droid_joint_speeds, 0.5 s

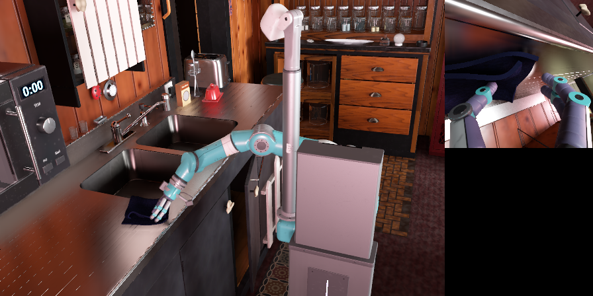R joints -105 67 51 41 39 -150, -202 602 938, -56 46 -69, -79 -55 28, 59, tips 0 -37 123, 10 36 123, -10 36 123. Torso joints 582. Camera -1278 -195 1839, 81 38 -45, 40 -91 -7

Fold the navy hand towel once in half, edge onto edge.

[-0.07, -0.05, 0.10, -0.15, -0.25, 0.18, 0.52, 0.000, 0.012, -0.001, 0.000, -0.011, 0.000, 0.000, -0.011, 0.000, 0.000]
